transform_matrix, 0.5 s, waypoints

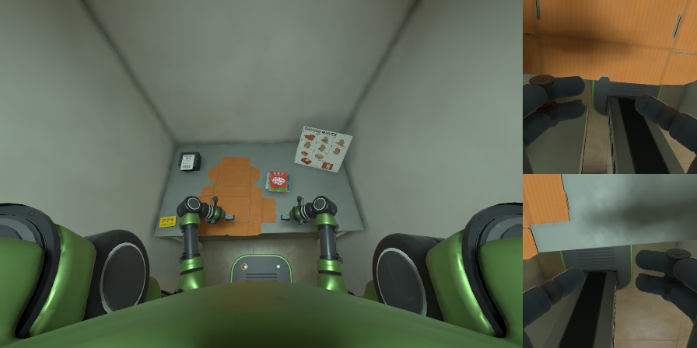R 337 -165 924, 4 7 -100, 1 -100 -7, 43, tips 0 -30 130, 12 29 131, -12 29 131. L 337 200 924, 4 -7 -100, 0 -100 7, 42, tips 0 30 129, 12 -29 130, -12 -29 130. Base. Head 0 60. Camera 98 0 1807, 50 0 -87, 0 -100 0
right matrix: 0.999 0.008 0.038 0.337 0.005 -0.998 0.070 -0.165 0.039 -0.070 -0.997 0.924; gripper: 0.043; thumb: 0.000 -0.030 0.130; index: 0.012 0.029 0.131; middle: -0.012 0.029 0.131
left matrix: 0.999 0.001 0.038 0.337 0.004 -0.998 -0.070 0.200 0.038 0.070 -0.997 0.924; gripper: 0.042; thumb: 0.000 0.030 0.129; index: 0.012 -0.029 0.130; middle: -0.012 -0.029 0.130
base: 0.000 0.000 0.000
head: -0.001 1.047

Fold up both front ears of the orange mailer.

right matrix: 0.999 0.008 0.038 0.337 0.005 -0.997 0.072 -0.166 0.039 -0.072 -0.997 0.924; gripper: 0.042
left matrix: 0.999 0.001 0.038 0.337 0.004 -0.998 -0.068 0.199 0.038 0.068 -0.997 0.924
base: -0.002 0.065 -0.013
